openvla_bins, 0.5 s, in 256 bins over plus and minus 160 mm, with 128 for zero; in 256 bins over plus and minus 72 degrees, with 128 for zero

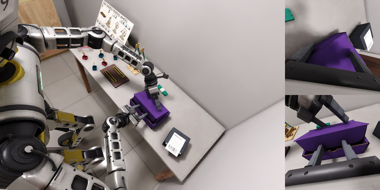R -6 86 788, 64 -22 74, 64 68 -35, 54. L 87 42 830, 30 84 46, 3 47 -88, 106. Base. Camera 783, 11 -54 -83

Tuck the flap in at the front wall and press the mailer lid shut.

116 135 120 128 128 128 124 127 131 132 128 128 128 243 128 128 128
